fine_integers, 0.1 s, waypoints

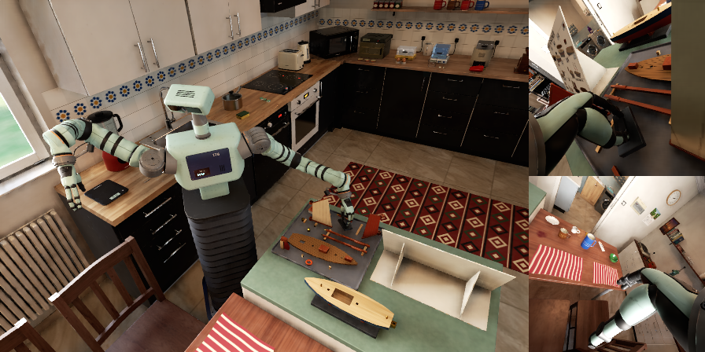R 313 -443 541, 0 0 -100, 100 0 0, 81, tips 13 -10 103, 18 89 104, 3 90 105. L 283 577 62, 2 -14 -99, -98 -20 1, 11, tips 11 -26 105, 19 -62 107, 5 -36 62. Base. Camera 1267 -38 1164, -79 19 -58, 28 96 -7
31276,-44337,54075,22184,22230,-14,8060,1261,-1034,10330,1784,8898,10428,339,8962,10529,28256,57750,6238,23589,-19183,1596,1081,1085,-2587,10459,1939,-6227,10719,525,-3628,6230,0,0,0

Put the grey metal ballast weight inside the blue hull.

31196,-44432,54062,22220,22244,12,8060,1258,-1031,10331,1785,8896,10429,337,8961,10529,31817,55671,10238,23465,-19355,1644,35,1412,-3930,10042,1854,-5058,10490,523,-3661,6173,-2,-2,-5
